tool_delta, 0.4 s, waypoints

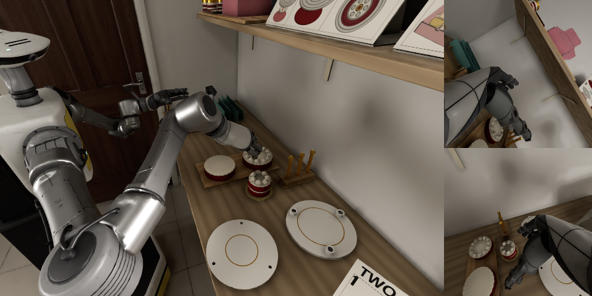R 40 392 575, -3 78 63, 96 20 -21, 104, tips 9 -10 133, 25 112 135, 6 113 135, -11 113 131. L -206 359 912, 89 -16 -42, -43 -1 -90, 104, tips 9 10 133, 25 -112 135, 6 -113 135, -11 -113 131. Base. Camera 709, -1 58 82, 100 2 0

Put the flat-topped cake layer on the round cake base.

R443503557530514475500t500500500i500500500m500500500r500500500 L500500500500500500500
